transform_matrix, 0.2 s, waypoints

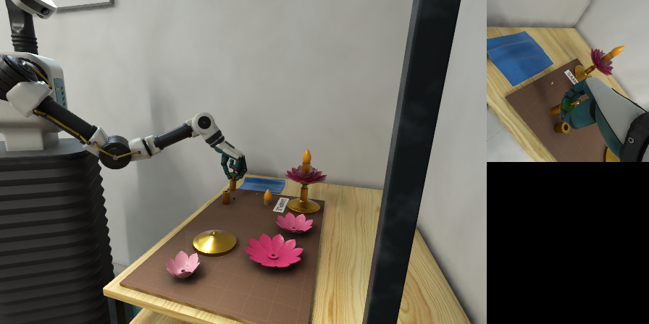R 647 -181 101, 0 0 -100, 97 -26 0, 12, tips 15 34 123, 24 61 125, 6 61 125, -11 43 56, -22 42 51. Base. Camera 414 -1097 407, 27 93 -26, 96 -28 1
matrix: 0.260 0.966 -0.002 0.647 0.966 -0.260 -0.005 -0.181 -0.005 -0.001 -1.000 0.101; gripper: 0.012; thumb: 0.015 0.034 0.123; index: 0.024 0.061 0.125; middle: 0.006 0.061 0.125; ring: -0.011 0.043 0.056; little: -0.022 0.042 0.051
base: 0.000 0.000 0.000

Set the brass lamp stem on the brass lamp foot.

matrix: 0.260 0.966 0.001 0.625 0.966 -0.260 0.003 -0.233 0.003 0.000 -1.000 0.155; gripper: 0.000; thumb: 0.016 0.041 0.121; index: 0.023 0.057 0.123; middle: 0.006 0.057 0.123; ring: -0.011 0.043 0.055; little: -0.021 0.041 0.052
base: 0.000 0.000 0.001
